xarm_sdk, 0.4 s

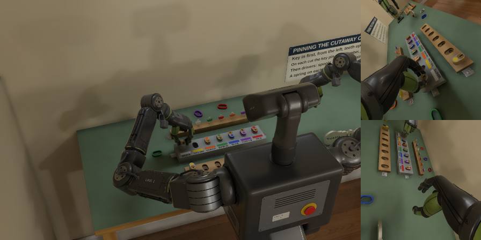R 448 -344 954, 0 0 -100, 58 81 0, 50, tips 15 14 124, 24 79 125, 6 79 125, -10 40 66, -22 39 59. L 489 149 864, -1 1 -100, 3 100 1, 14, tips 15 -32 124, 23 -62 126, 6 -61 126, -10 -43 56, -22 -42 51. Base. Camera -745 488 1998, 75 -20 -63, -29 -96 -4
right.set_servo_cartesian([447.6, -344.4, 954.1, -179.9, 0.2, 144.4])
right.set_gripper_position(442)
right.move_thumb(15.1, 14.4, 124.1)
right.move_index(23.7, 79.3, 125.4)
right.move_middle(6.3, 79.4, 125.4)
right.move_ring(-9.9, 40.4, 66.1)
right.move_little(-21.7, 39.3, 59.3)
left.set_servo_cartesian([489.2, 148.7, 864.1, 179.3, -0.7, 178.2])
left.set_gripper_position(125)
left.move_thumb(15.3, -32.3, 124.1)
left.move_index(23.5, -61.6, 125.6)
left.move_middle(6.1, -61.5, 125.6)
left.move_ring(-10.4, -42.7, 55.9)
left.move_little(-21.9, -41.7, 50.8)
base.move(0.0, 0.0, 0.0)

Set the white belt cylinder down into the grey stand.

right.set_servo_cartesian([447.6, -344.4, 954.2, -179.9, 0.2, 144.4])
right.set_gripper_position(447)
right.move_thumb(15.3, 14.2, 124.5)
right.move_index(23.6, 79.3, 125.4)
right.move_ring(-9.9, 40.5, 65.6)
right.move_little(-21.6, 39.3, 59.3)
left.set_servo_cartesian([489.1, 148.8, 863.2, 179.2, -0.7, 178.2])
left.set_gripper_position(168)
left.move_thumb(15.3, -28.7, 124.2)
left.move_index(23.5, -64.7, 125.5)
left.move_middle(6.4, -64.6, 125.6)
left.move_ring(-10.5, -42.3, 56.1)
left.move_little(-21.2, -40.9, 51.3)
base.move(0.1, 0.0, 0.0)
